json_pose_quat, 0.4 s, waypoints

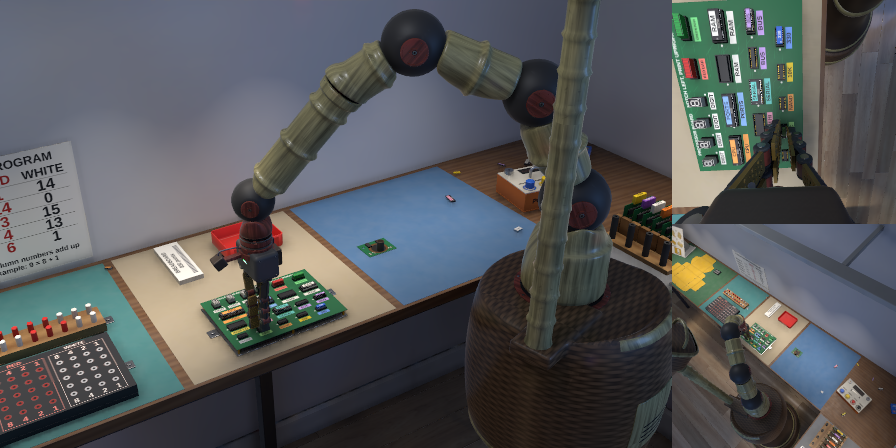R 486 388 42, 0 0 -100, -96 27 0, 10. Base. Camera -520 1213 990, 60 -63 -49, -73 -69 -1
{"arm": {"position": [0.486, 0.388, 0.042], "rotation": [0.001, -0.606, 0.796, 0.001], "gripper": 0.010}, "base": [0.000, 0.000, 0.000]}

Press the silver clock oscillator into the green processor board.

{"arm": {"position": [0.484, 0.387, 0.050], "rotation": [0.001, -0.609, 0.793, 0.001], "gripper": 0.021}}
